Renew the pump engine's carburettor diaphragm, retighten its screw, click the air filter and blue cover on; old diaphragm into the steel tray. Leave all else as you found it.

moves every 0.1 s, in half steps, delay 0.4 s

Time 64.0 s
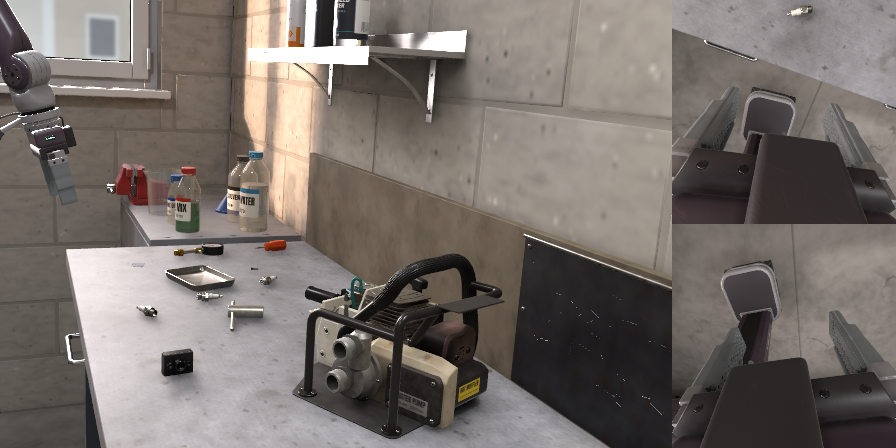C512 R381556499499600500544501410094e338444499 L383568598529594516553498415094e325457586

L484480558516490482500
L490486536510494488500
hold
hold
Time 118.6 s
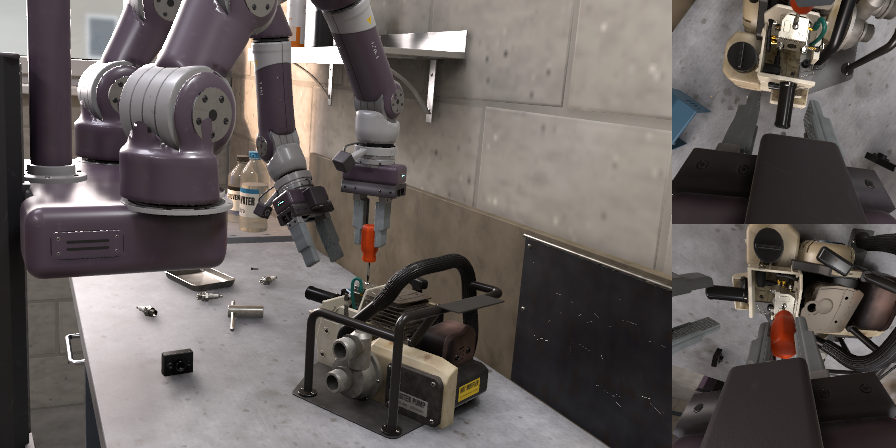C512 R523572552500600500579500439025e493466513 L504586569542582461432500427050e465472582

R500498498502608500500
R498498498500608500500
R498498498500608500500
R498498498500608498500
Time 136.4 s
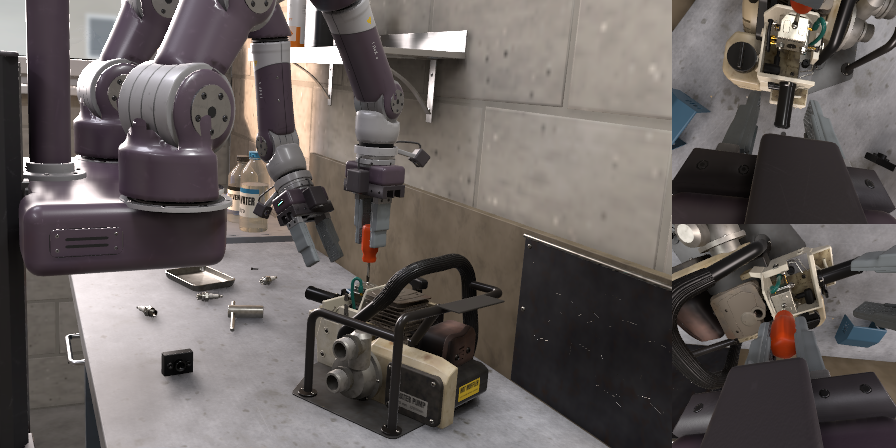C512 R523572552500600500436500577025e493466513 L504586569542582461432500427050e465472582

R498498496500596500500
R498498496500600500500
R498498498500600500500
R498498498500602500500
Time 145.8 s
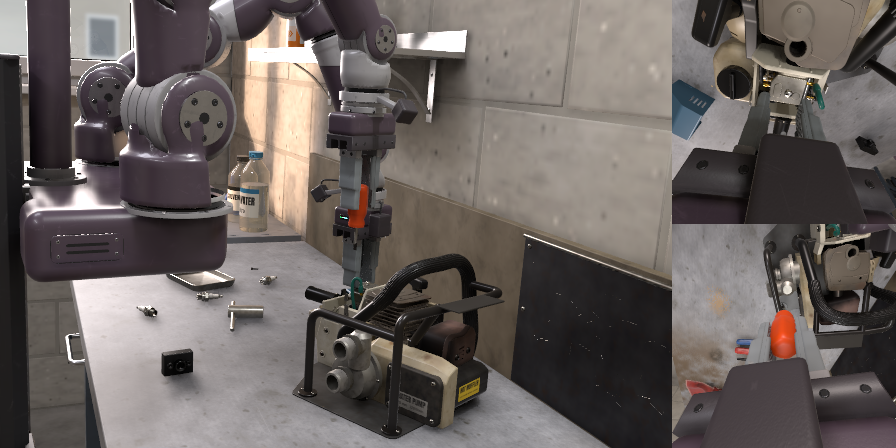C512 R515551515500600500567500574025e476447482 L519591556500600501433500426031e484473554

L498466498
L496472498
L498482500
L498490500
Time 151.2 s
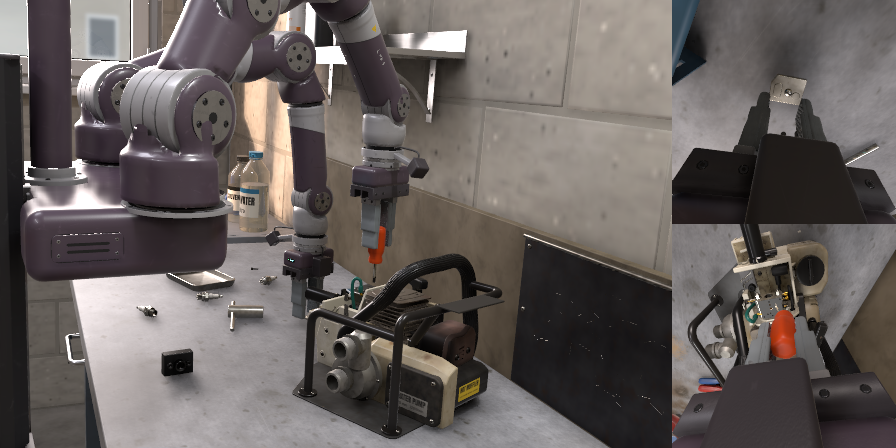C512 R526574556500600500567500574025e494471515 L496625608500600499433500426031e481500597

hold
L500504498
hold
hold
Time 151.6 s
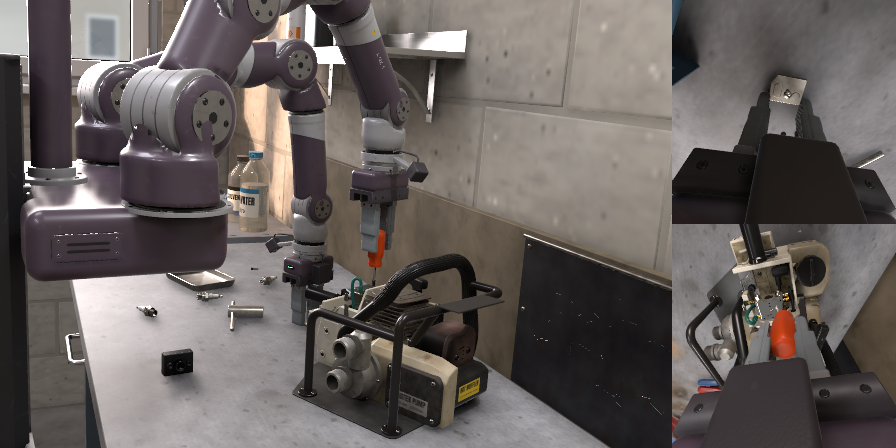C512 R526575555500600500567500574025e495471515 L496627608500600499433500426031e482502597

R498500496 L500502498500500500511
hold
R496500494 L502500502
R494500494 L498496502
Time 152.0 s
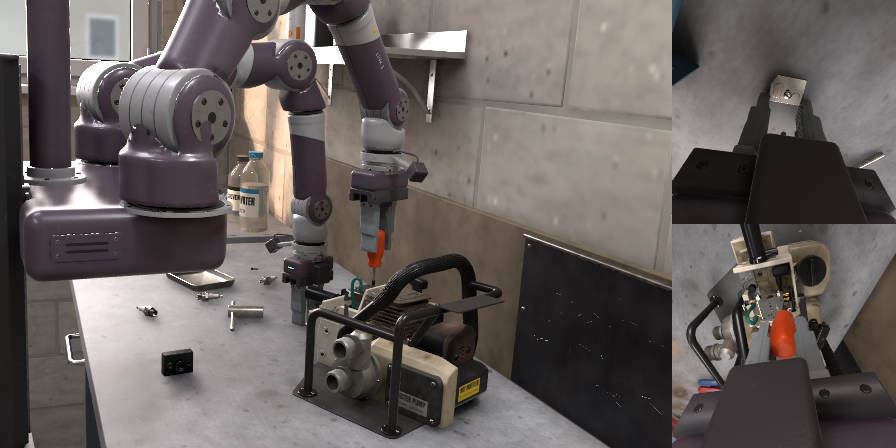C512 R526575555500600500567500574025e495471515 L496627608500600500433500426031e482503597

R492500492 L498482500
R492500490 L498470498
R492500490 L498460496
R492498490 L498456496
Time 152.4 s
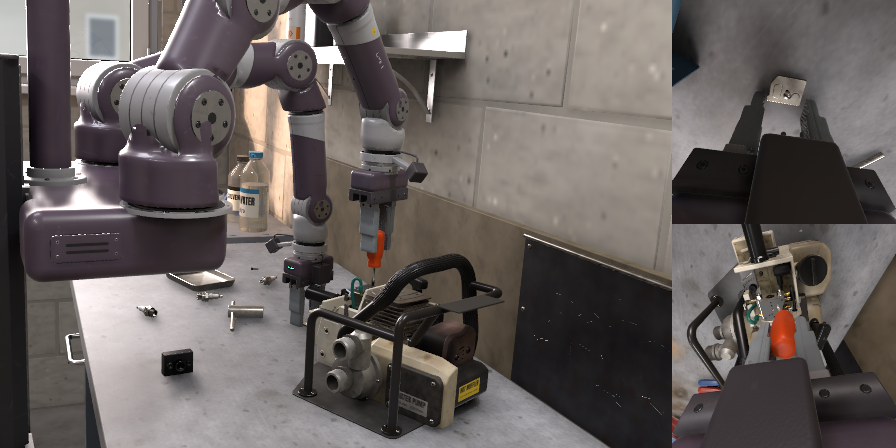C512 R525575555500600500567499574025e494470514 L496627608500600500433500426042e482502597

R496492494 L498464496
R504486504 L500476496
R508484508 L500488498
R508486506
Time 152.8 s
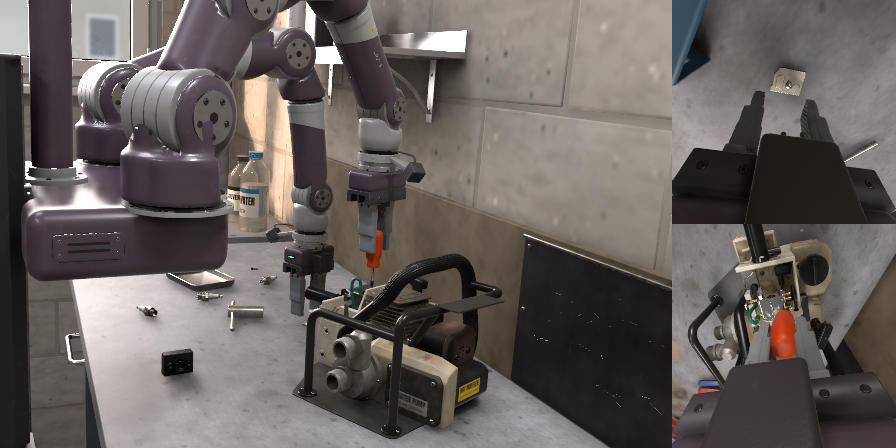C512 R524575554500600500567500574025e494470514 L496620608500600500433500426042e480495596

R504492502
hold
hold
R498492498
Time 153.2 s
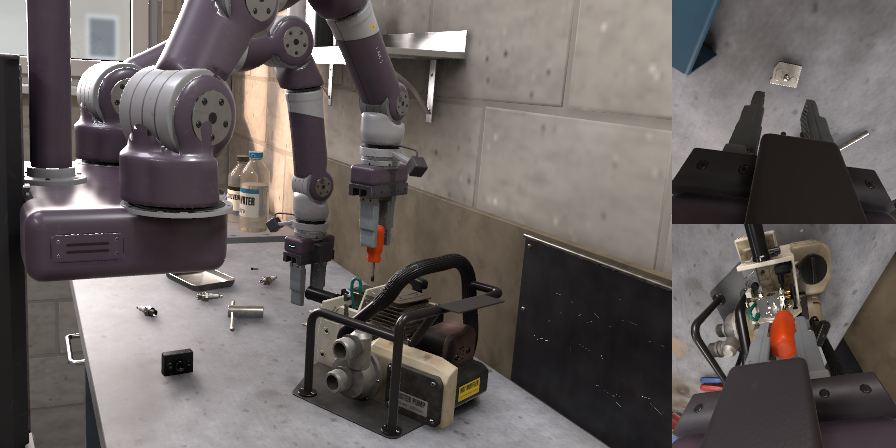C512 R526572555500600500567500574025e494469514 L496617608500600500433500426042e479493596

R498486498 L500496496500500500496
R498476492 L502488492
R496466486 L506478484500500500497
R492456474 L514460472
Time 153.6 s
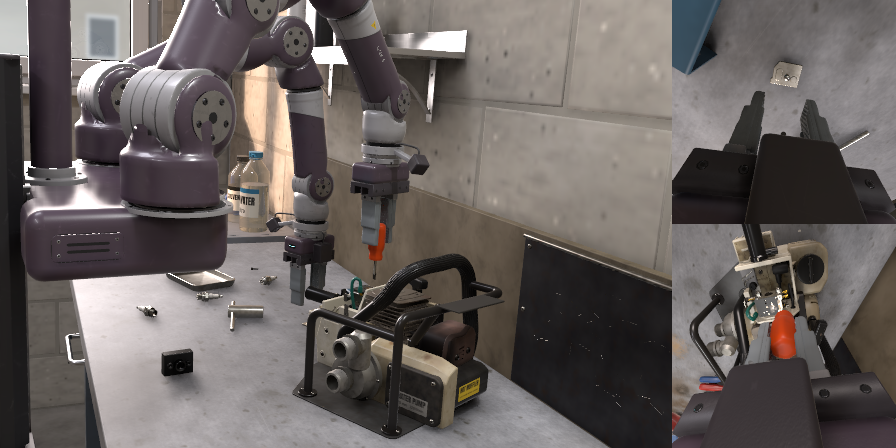C512 R526572555500600500567500574025e494469514 L496617608500600499433500426042e479493596

R490450458 L520440460
R486450442 L526424446
R483456428 L528416438
R481466420 L529416432
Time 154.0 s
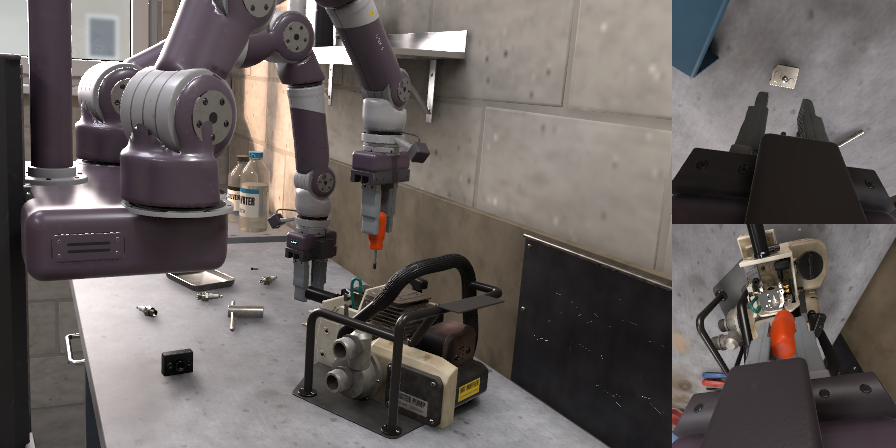C512 R525565553500600500567500574025e492464510 L498612605500600499433500426035e480488593

R479474416 L529422426500500500500
R479480412 L531438418
R479482414 L531456410
R481484424 L531474404
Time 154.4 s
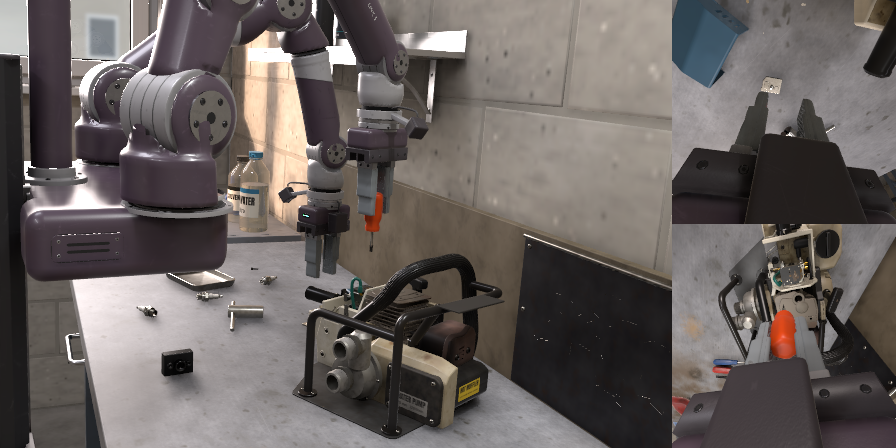C512 R522556539500600501567499574025e486455498 L504595592500600500433500426035e478474580

R484488436 L531488402
R488492454 L529494410
R492496472 L525498422
R494498488 L518498444500500500500
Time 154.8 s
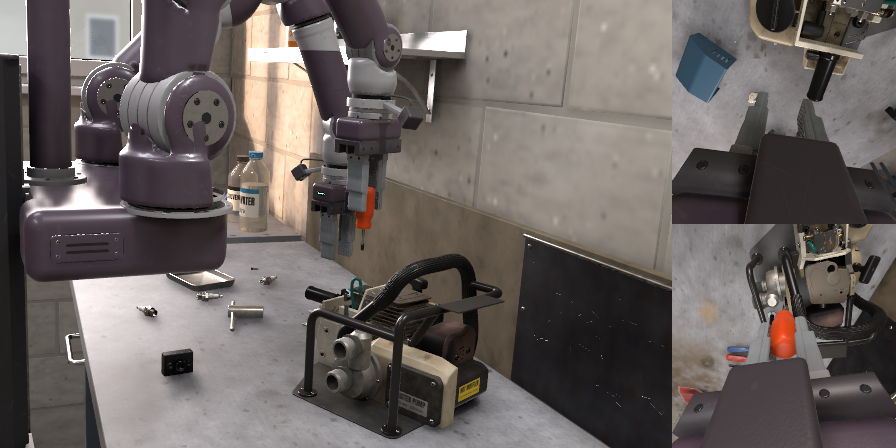C512 R517552521500600501567499574025e479449486 L511585573500600500433501426035e477467566

L508498466
L502498484
hold
hold
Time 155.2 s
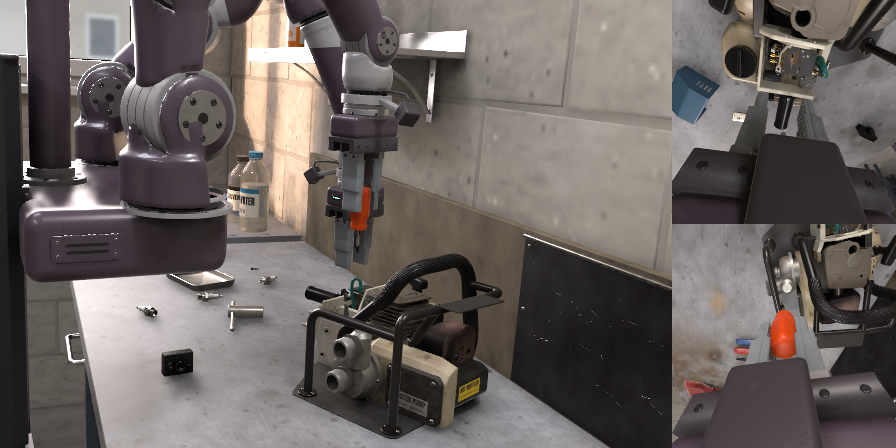C512 R516551514500600500567500574025e477447482 L517584557500600501433501426035e480468555

hold
hold
hold
L498500502
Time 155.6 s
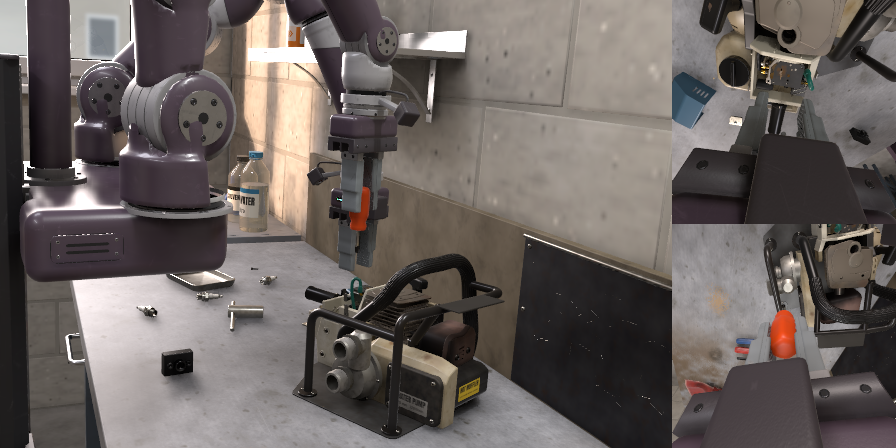C512 R516551514500600500567500574025e477447482 L517584555500600500433500426035e480468553

R498498502
hold
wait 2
L498506500502498498500
L498514498504498494500
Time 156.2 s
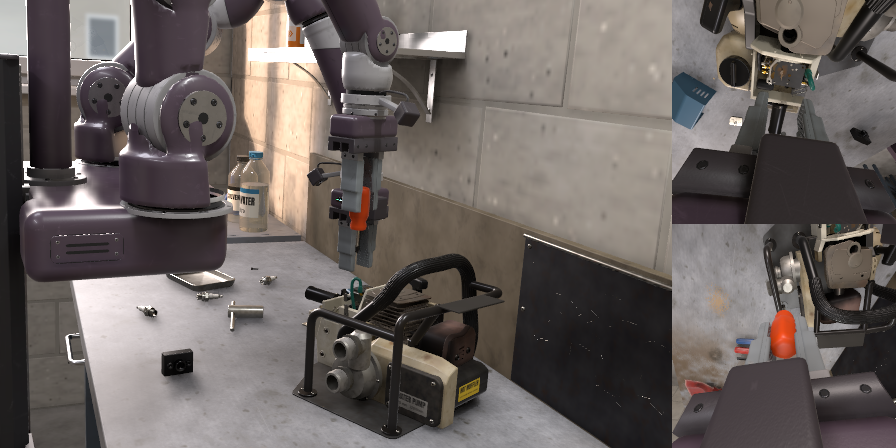C512 R516551514500600500567500574025e477447482 L517584555500600500433500426035e480468554

L496522496504500494500
L496526498504500496500
L498524500
L498518500
L496512500
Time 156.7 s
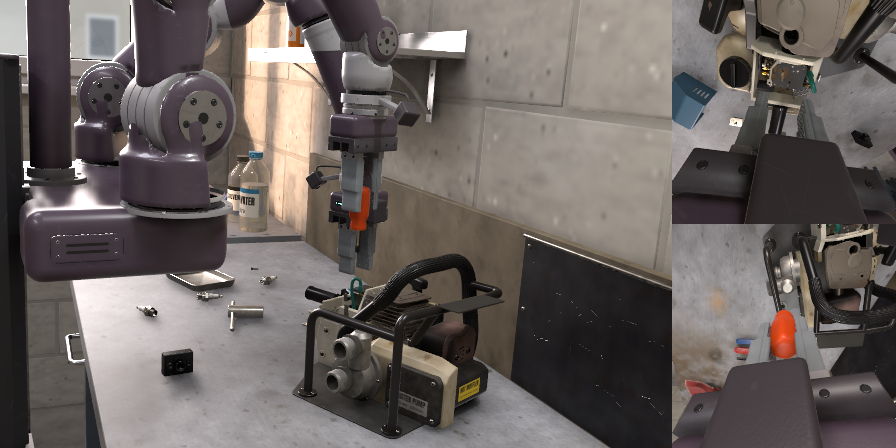C512 R516551514500600500567500574025e477447482 L517587555502600502433503426035e481470553

R496498500 L498508500
hold
L498504498
hold
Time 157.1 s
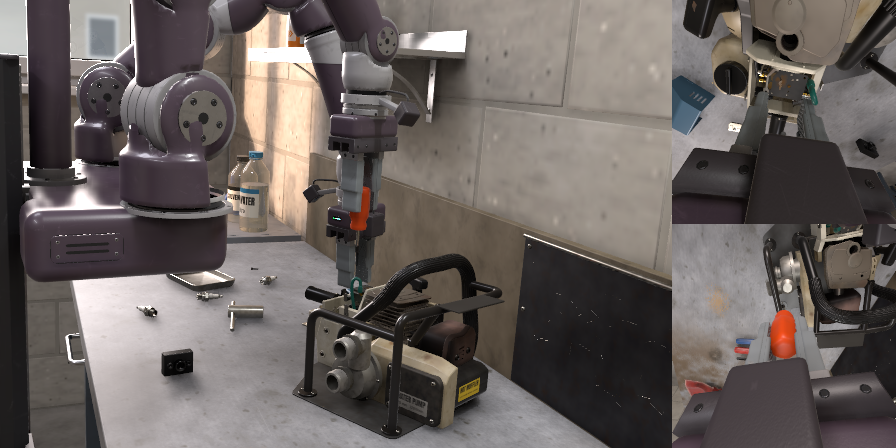C512 R516551514500600500567500574025e477447482 L517592555503600504434505425035e483473552

hold
L498504500500500500496
hold
hold
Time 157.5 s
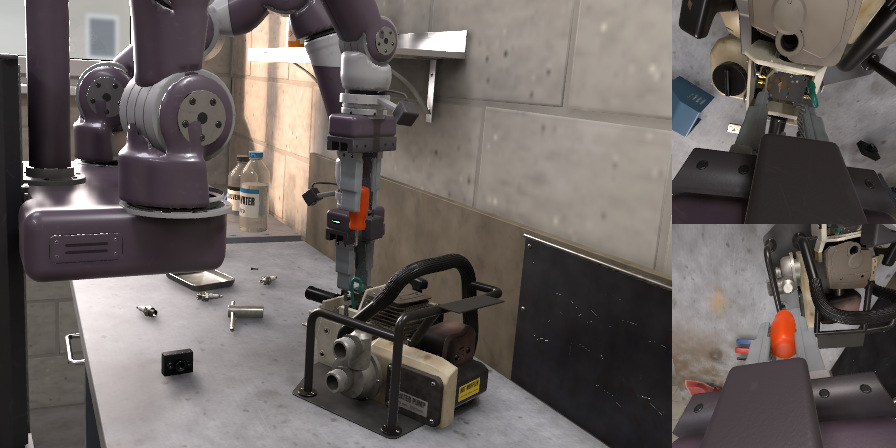C512 R515551514500600500567500574025e477447482 L517592555504600504434505425035e483473552

hold
hold
hold
L496500498
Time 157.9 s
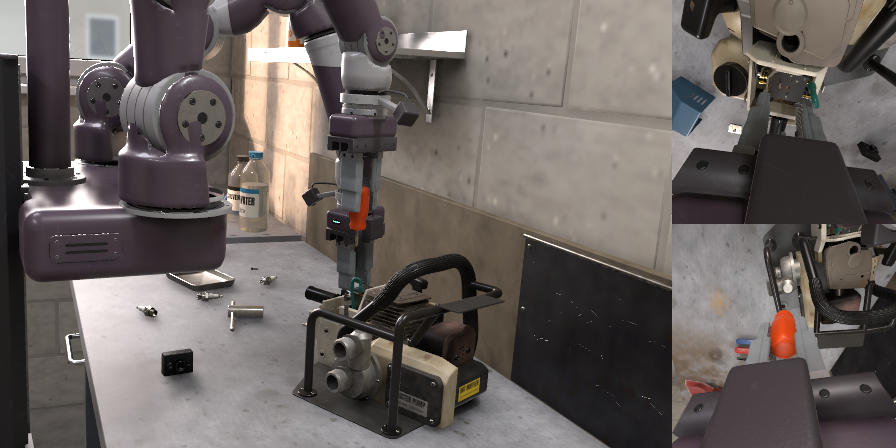C512 R516551514500600500567500574025e477447482 L518592555505600504434506425031e483473552

L496496498
L496492498
L496486500
L496484500
L498486500
L498492500
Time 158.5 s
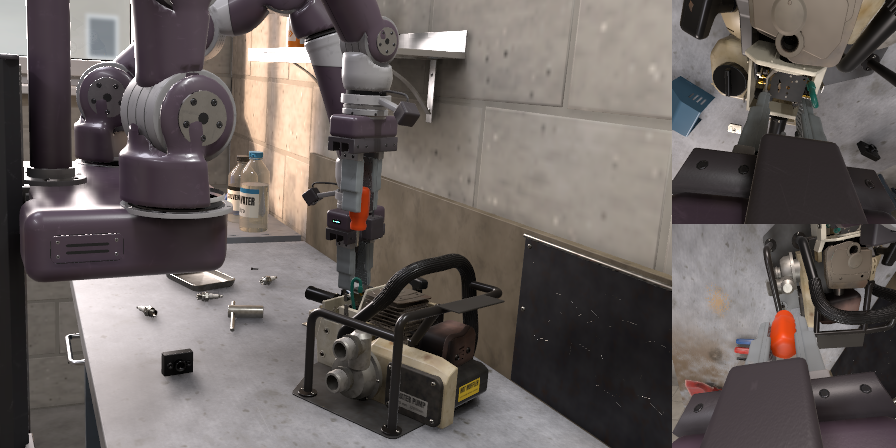C512 R516551514500600500567500574025e477447482 L517592555504600504434505425031e483472552

hold
hold
L498494500
L498488502
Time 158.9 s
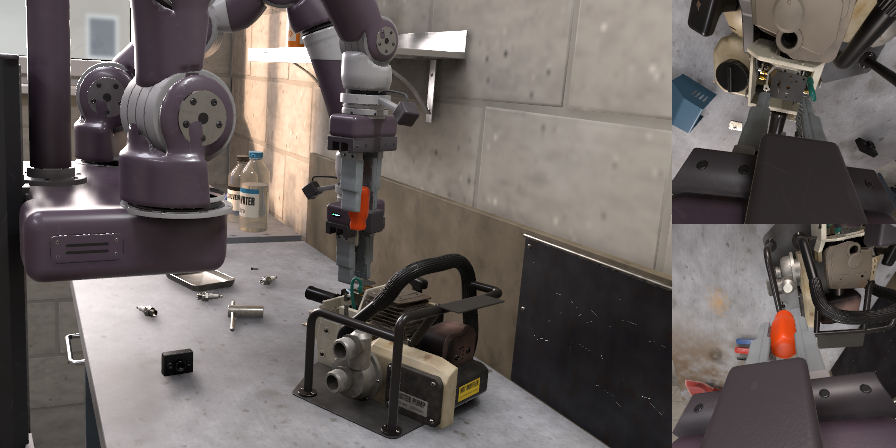C512 R516551514500600500567500574025e477447482 L517589555504600504434505425031e482471552

L498482510500498500500
L496480526500494500500
L494482550500488502500
L489486572500482502500
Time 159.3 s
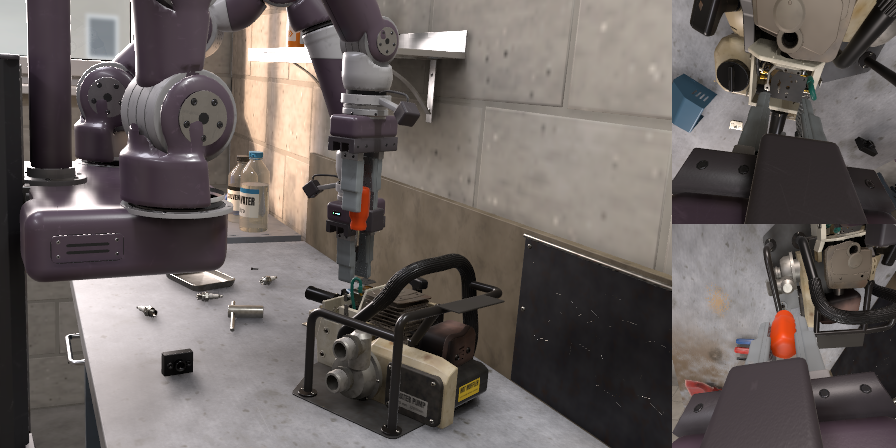C512 R516551514500600500567500574025e477447482 L517588555504600504434505425031e481470552

L481492594498476500500
L473500606500474500500
L465508606500472500500
L457516602500472500500
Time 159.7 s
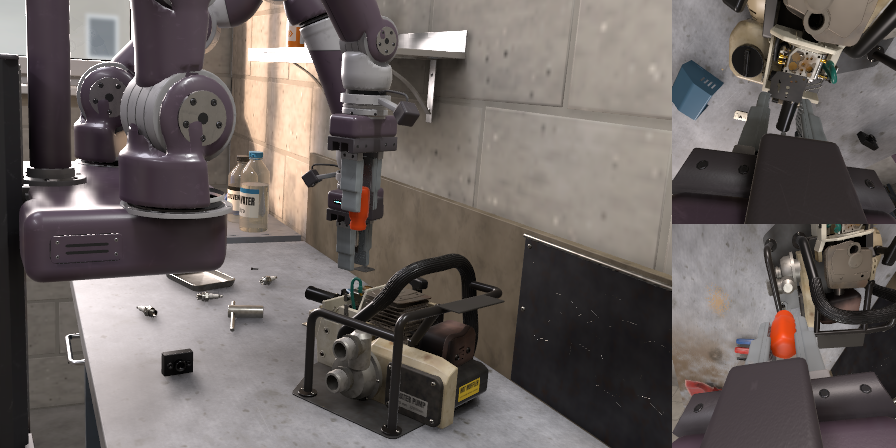C512 R516551514500600500567500574025e477447482 L516585565503600504440505420031e479468559

L451528596502474502500
L447538590502474502500
L443542586500474500500
L437540584500474500500
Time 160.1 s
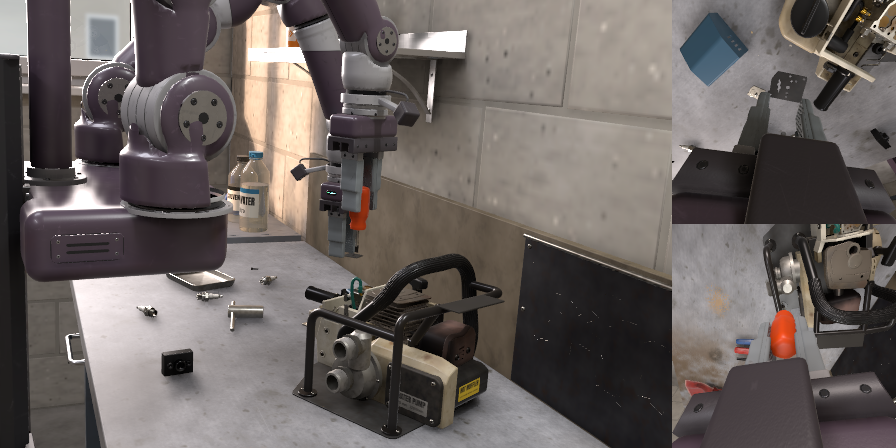C512 R516551515500600500567500574025e477447482 L510586588502600502458503409031e476468574

L431532583502474502500
L427526583502472502500
L423524579500472500500
L419522577500472500500
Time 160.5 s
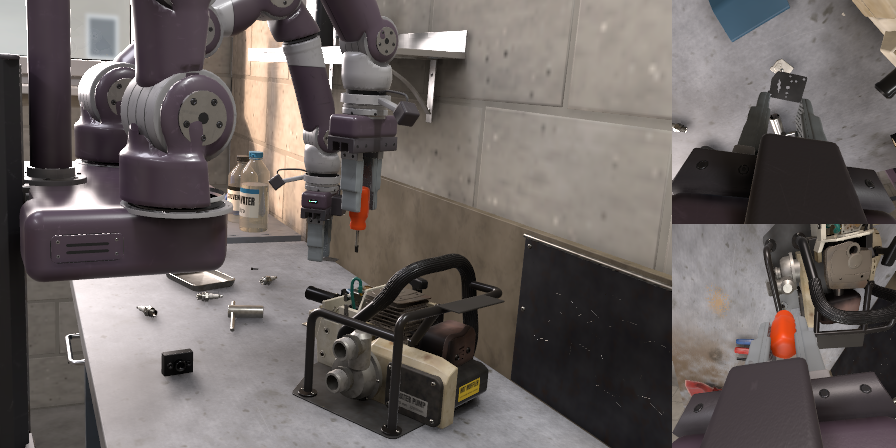C512 R516551515500600500567500574025e477447482 L498595607501600502476502403031e473475589

L417522577502472500500
L415522575502472502500
L413520573500472502500
L413520573500472500500
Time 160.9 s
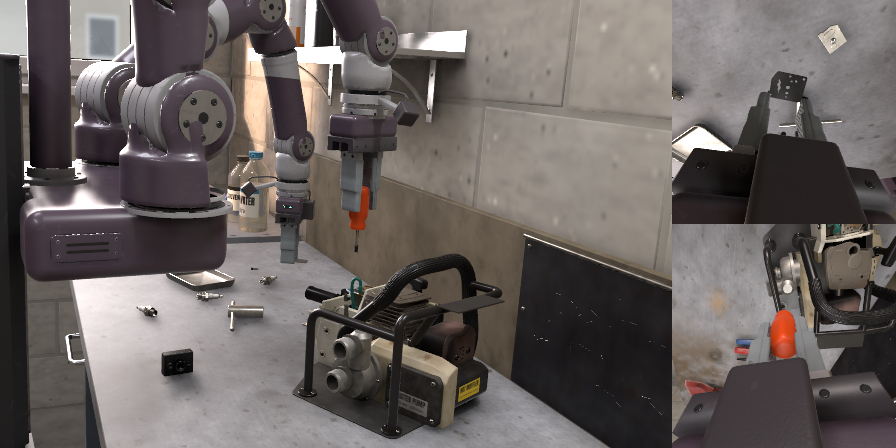C512 R516551515500600500567500574025e477447482 L482601625500600501497501400031e463479604

L411518573502474500500
L409516571502474502500
L407514565500474502500
L406514559500474500500
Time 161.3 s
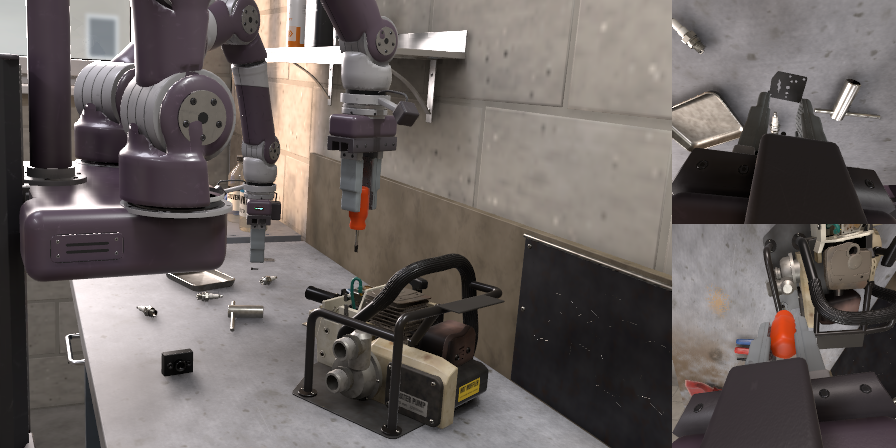C512 R516551515500600500567500574025e477447482 L463606642500600500518500402031e450485616

L412514551502478500500
L424514541502482502500
L446514526502488502500
L468510514502492502500
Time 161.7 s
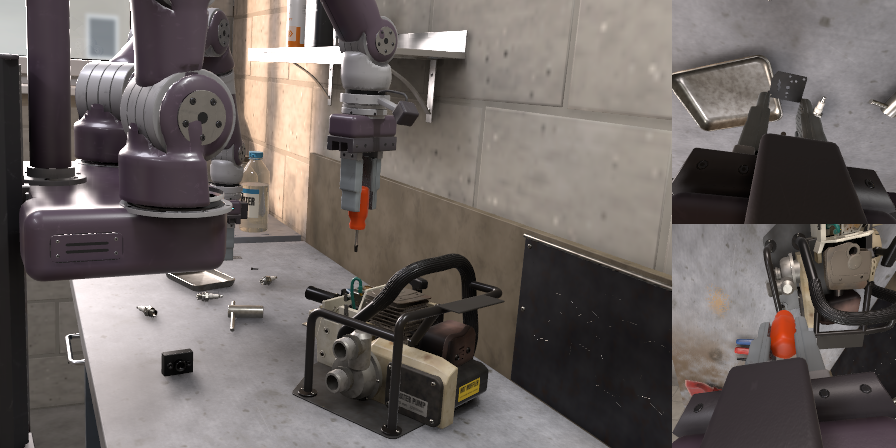C512 R516551515500600500567500574025e477447482 L443609657501600499537499407031e435491625

L486504506
hold
hold
hold
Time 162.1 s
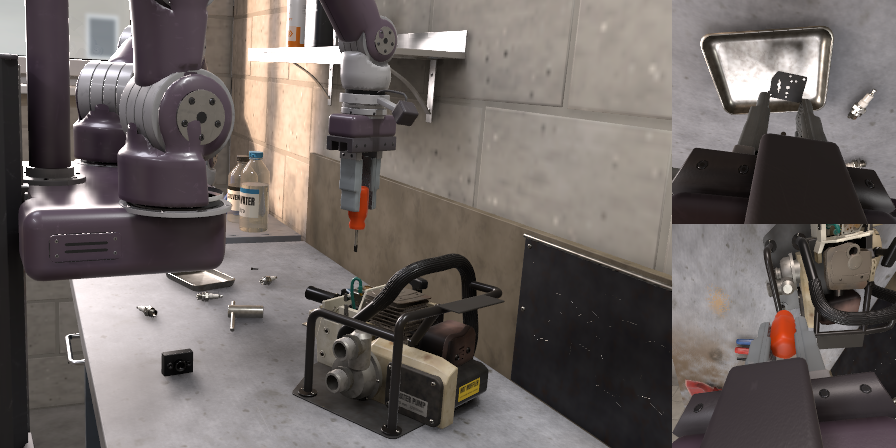C512 R515551515500600500567500574025e477447482 L431613664500600500546500411031e427496628

hold
hold
L500498496
L500496494
hold
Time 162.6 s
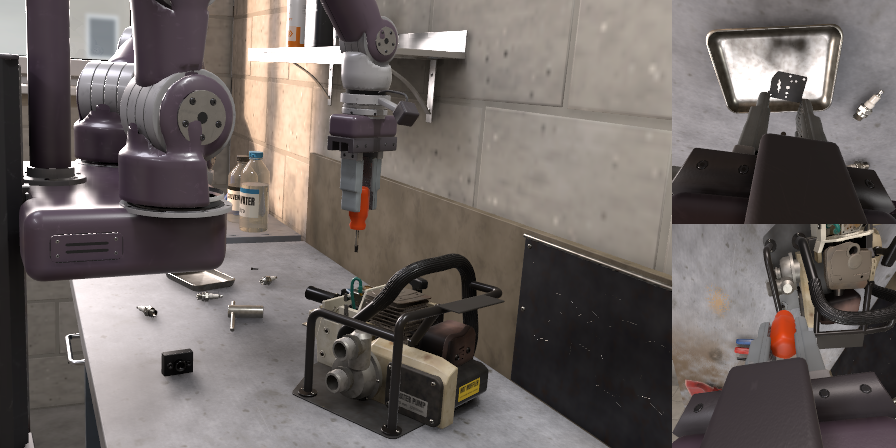C512 R515551515500600500567500574025e477447482 L430613664500600500546500411031e427496628

hold
hold
L502506500
L506516500
L508530502
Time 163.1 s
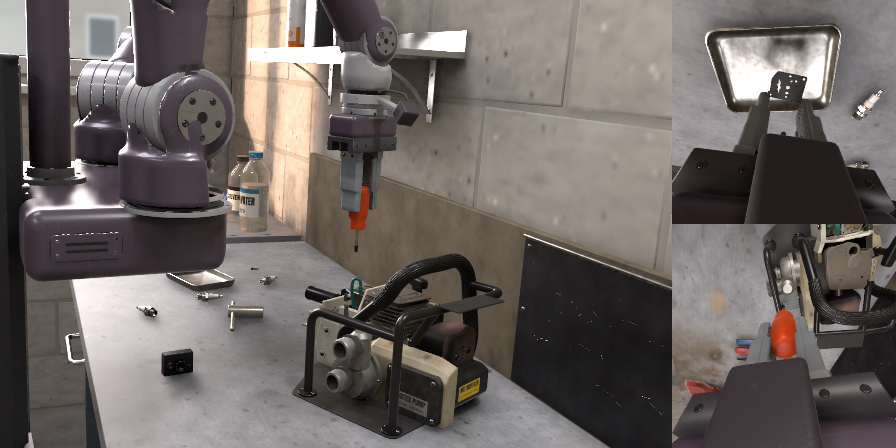C512 R516551515500600500567500574025e477447482 L431613664500600500546500411031e427495628

L508542500
L504542500
L502536498
L500526498
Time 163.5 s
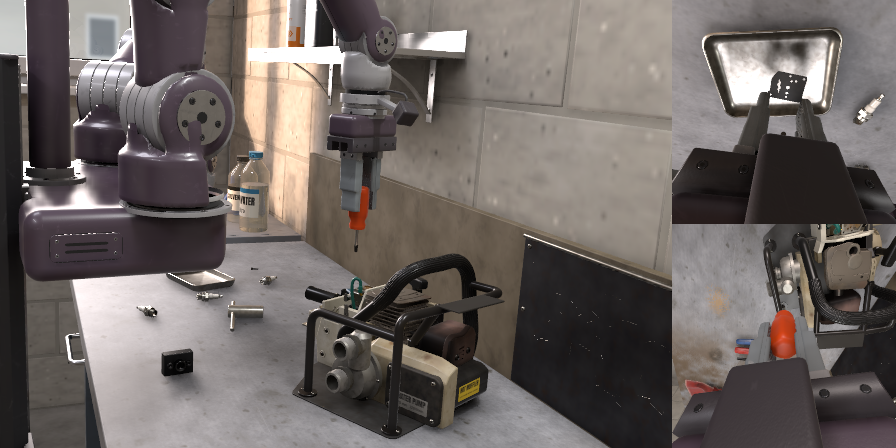C512 R515551515500600500567500574025e477447482 L432617665500600500546500411031e428499629

L500516498
L498508496
L498504496500500500508
hold
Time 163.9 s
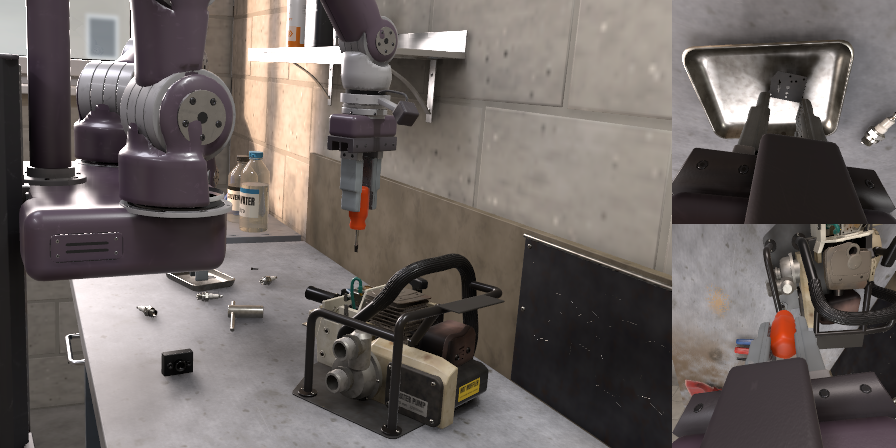C512 R516551515500600500567500574025e477447482 L433625665500600500546500411031e428507630

L500502498
hold
hold
L500498498
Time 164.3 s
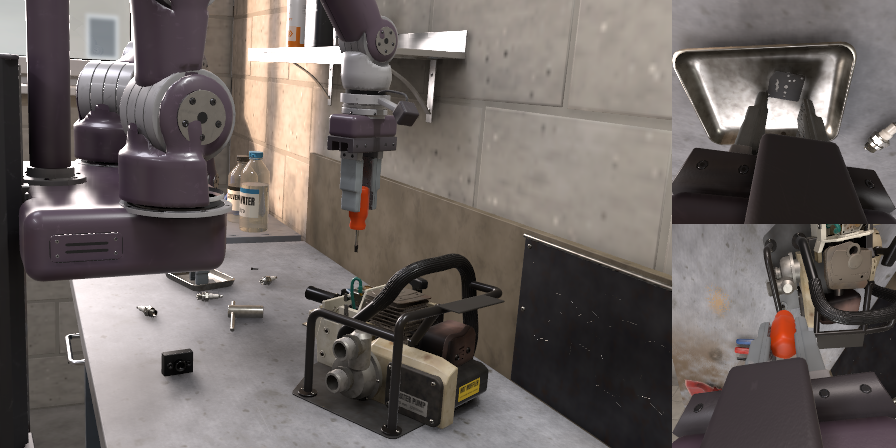C512 R516551515500600500567500574025e477447482 L432626665500600500546501411039e428509630

L500494498
L500486496
L498474496
L498464496
L500458496
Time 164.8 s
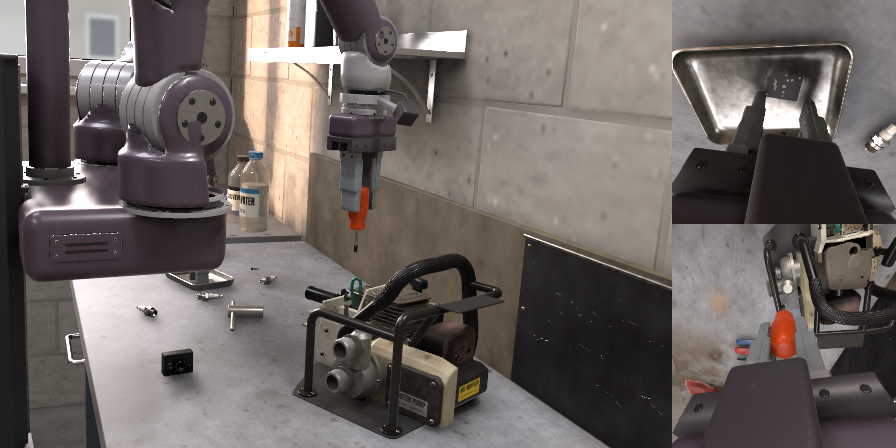C512 R515551515500600500567500574025e477447482 L433626665500600500546500411039e428508630

L500464498
L498476498
L498488500
L500496498
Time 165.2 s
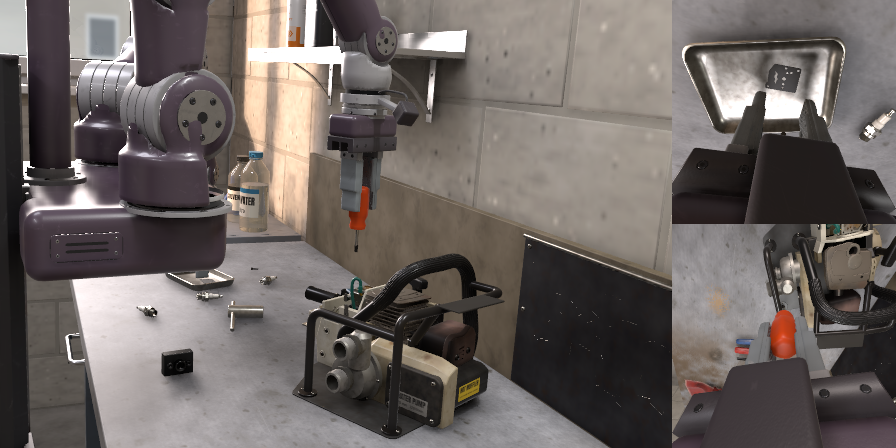C512 R515551515500600500567500574025e477447482 L433620665500600500546500411039e428502629

hold
hold
B500501500
B500508500
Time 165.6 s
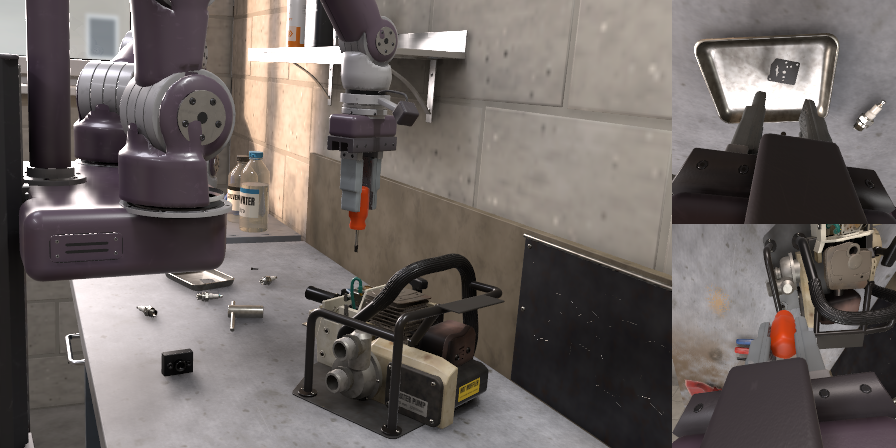C512 R516551515500600500567500574025e477447482 L433617665500600500546500411039e428500629

B501521501
B503535501
B503544502
L494506510 B503547502
B503543502
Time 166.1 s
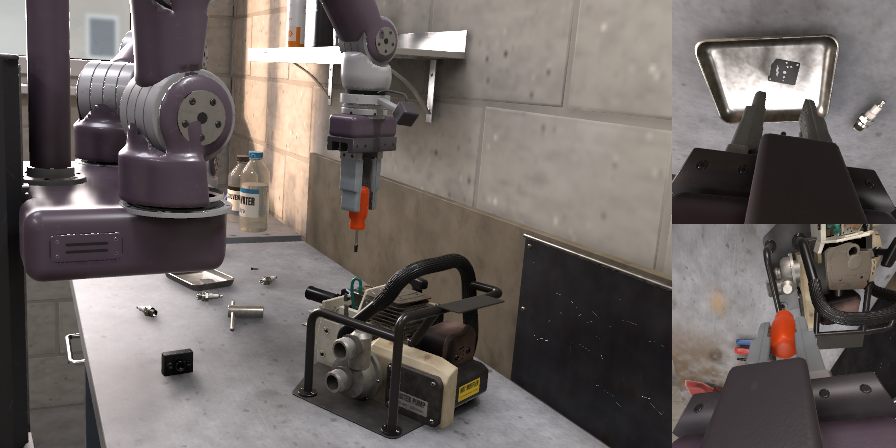C512 R515551516500600501567500574025e475447486 L432616666499600500546501411039e426500633

B502533501
B501520501
L504488486502500500500
hold
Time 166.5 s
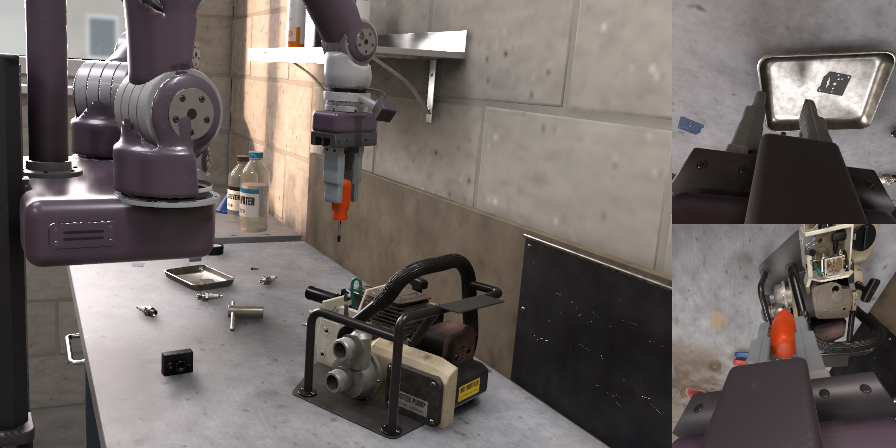C512 R507551536500600500567500574025e468447504 L423617686500600500547500412039e418500650

hold
hold
hold
hold
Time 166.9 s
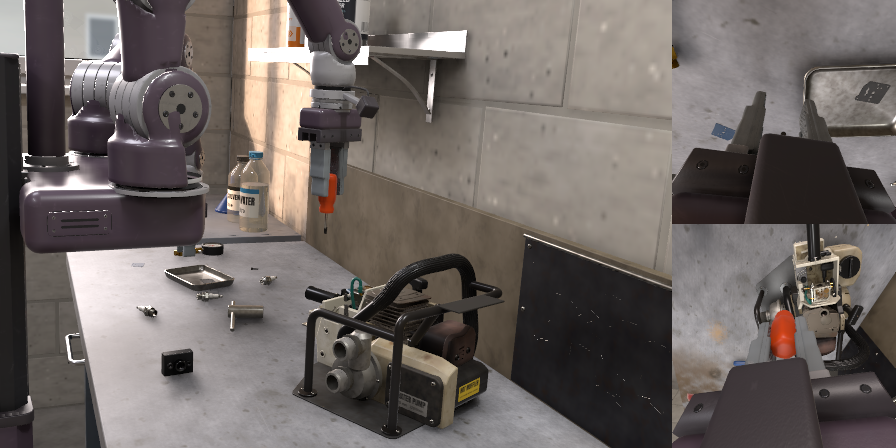C512 R504551542500600500567500575025e466447508 L420617691500600500547500412039e416499655

hold
hold
hold
hold
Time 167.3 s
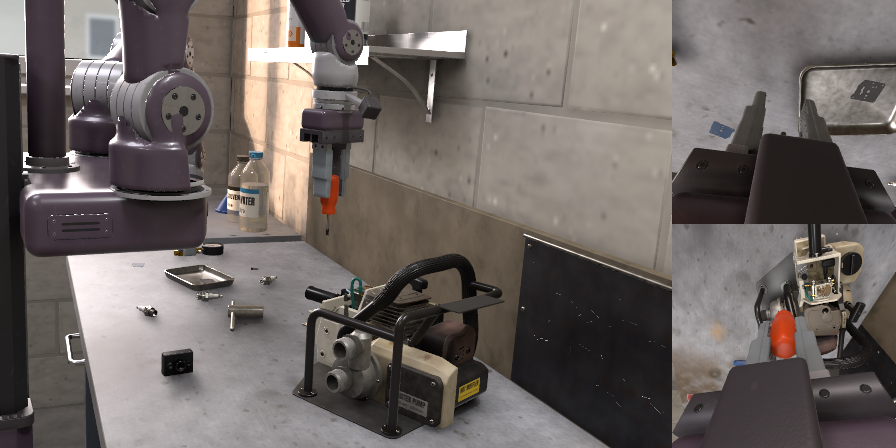C512 R504551542500600500567500575025e466447509 L420617691500600500547500412039e416500655

L496496500500492500497
L492490500500480500500
L488482500500464500500
L482476500500448500500
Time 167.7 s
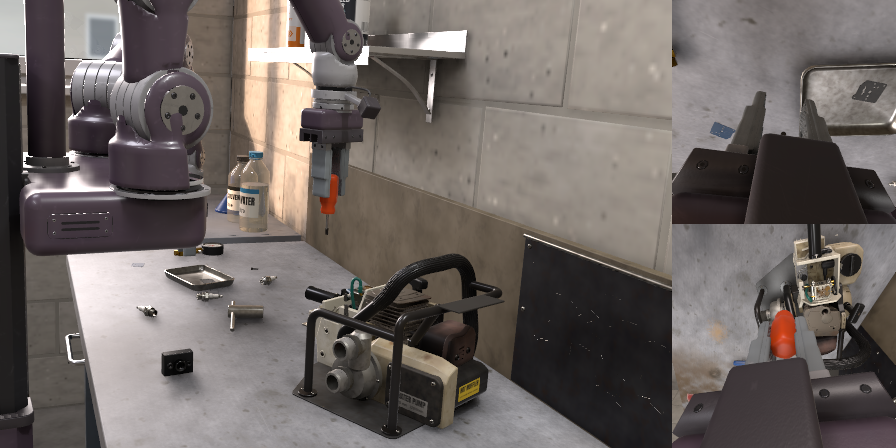C512 R505551541500600500567500574025e466447509 L420616691500600500547500412039e416500655

L478474500500432500500
L476474500500422500500
L474480502500420502500
L474486504500420502500
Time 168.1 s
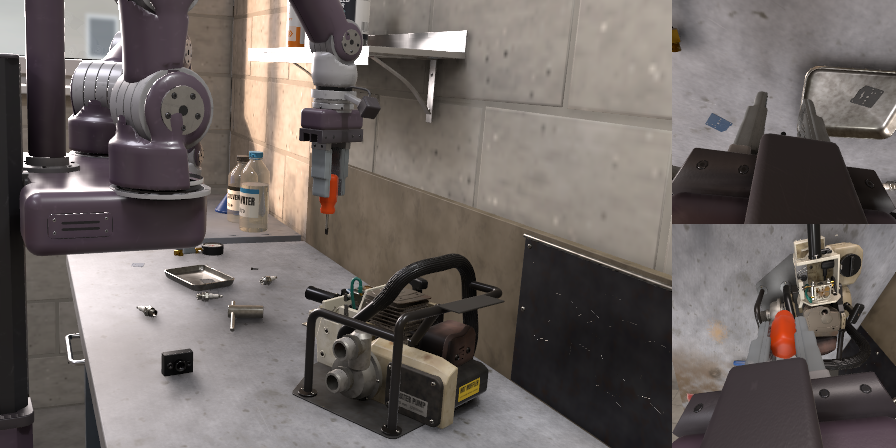C512 R504551542500600500567500575025e466447509 L418614692500600500564500423036e414497654

L474490504500420500500
L474494504502420500500
L474496506502420502500
L474496506500418500500
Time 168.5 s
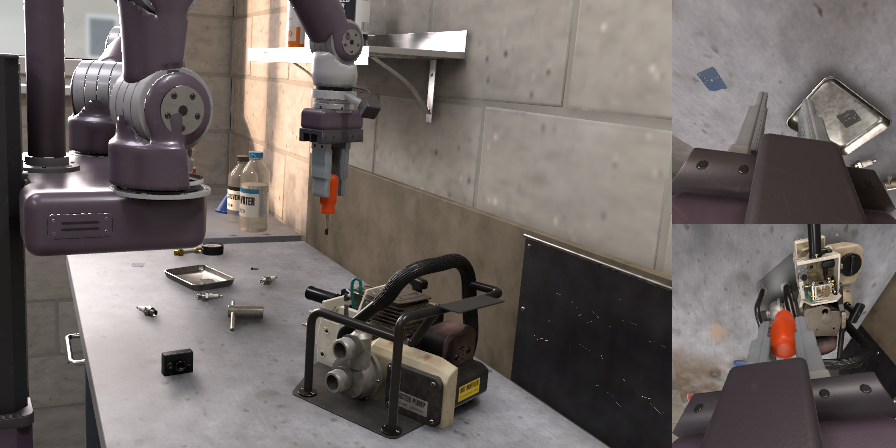C512 R504551542500600500567500575025e466447509 L413610692500600500596500471036e411494654

L474500506500418500500
L474504506500420500500
L472508508500420500500
L472512508500420502500
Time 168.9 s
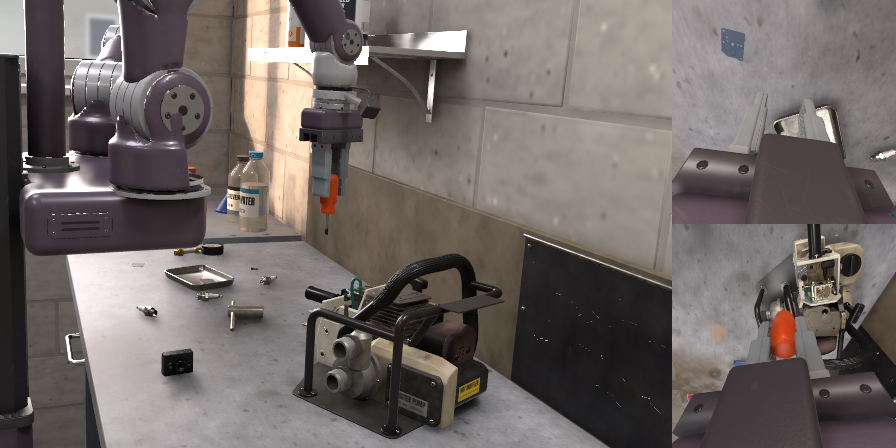C512 R504551542500600500567500575025e466447509 L408609694500600500595500532036e407494654

L474518510502420502500
L474524510502422500500
L476526508500430500500
L478524506500440502500
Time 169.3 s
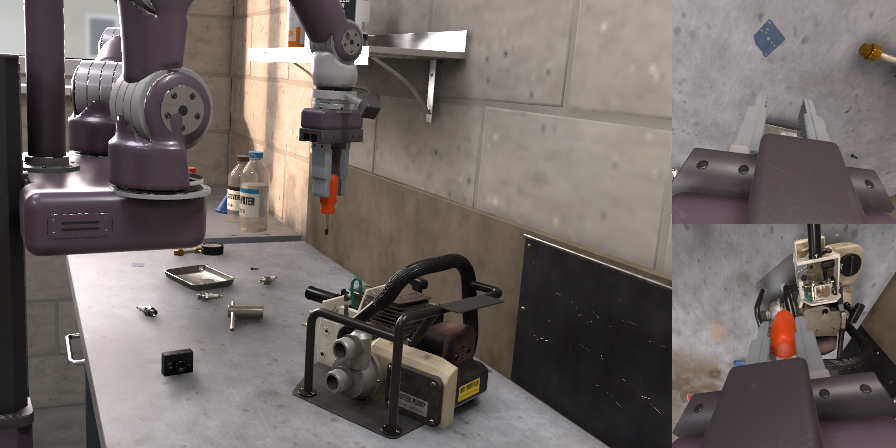C512 R504551542500600500567500575025e466447509 L402611696500600499558500581036e403498655

L484518504502456502500
L492510502502474500500
L496504498502488500500
hold
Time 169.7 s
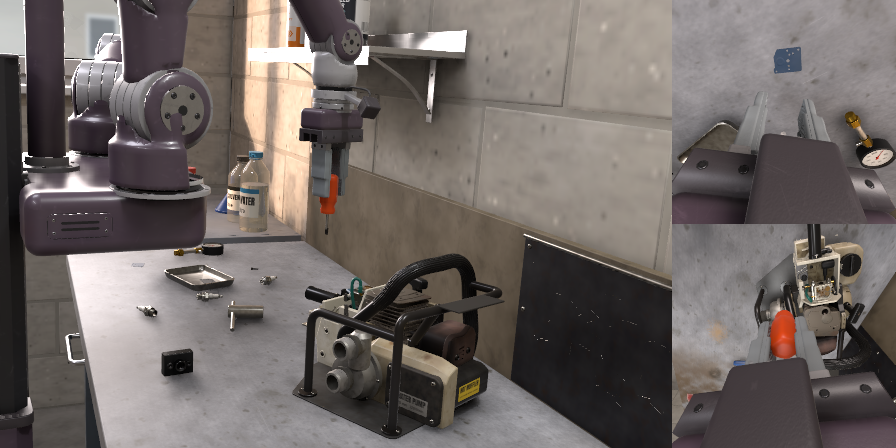C512 R504551542500600500567500575025e466447509 L396616699500600499506501600036e400505656

hold
hold
L500504500
L500512502
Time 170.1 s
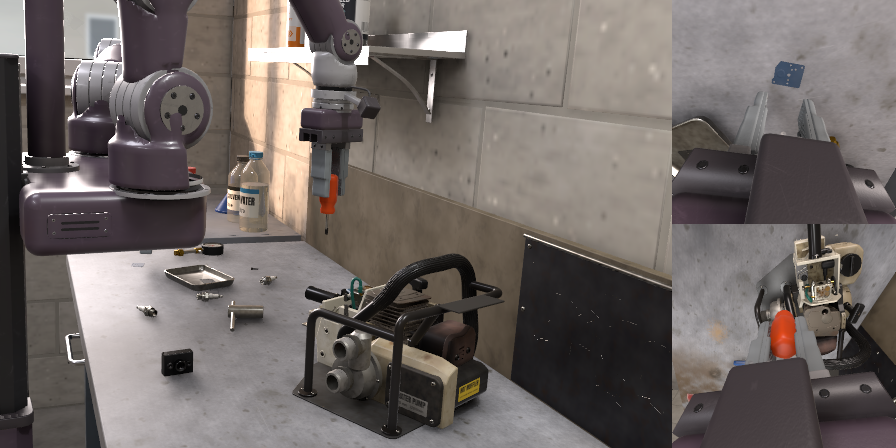C512 R504551542500600500567500575025e466447509 L394619699500600500488500599036e399506656

L500522502
L500530500
L500528498
L500520498
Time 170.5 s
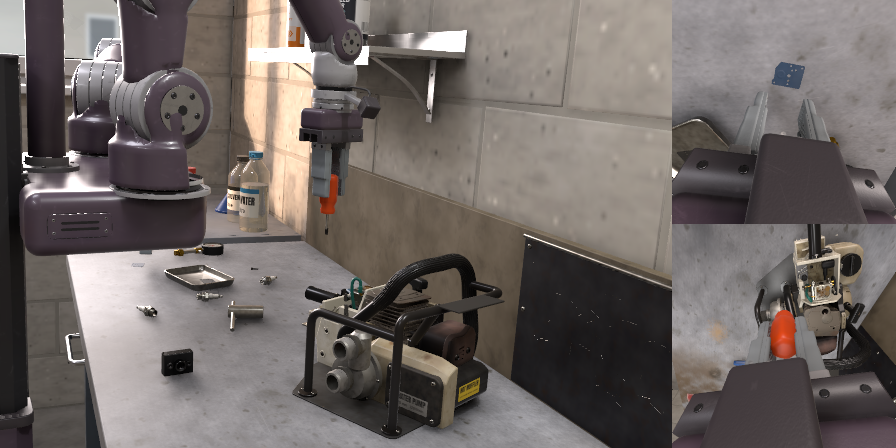C512 R504551542500600500567500575025e466447509 L394620699500600500488500599036e399508657

L500512498
L498508498
hold
hold
